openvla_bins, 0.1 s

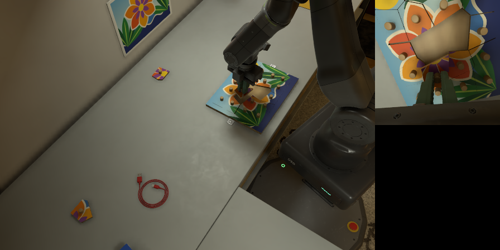R 194 -129 1121, 7 55 83, 70 57 -44, 11. Base. Camera 937, -8 -55 -83

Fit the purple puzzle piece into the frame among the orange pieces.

128 130 131 128 129 129 0 128 128 128
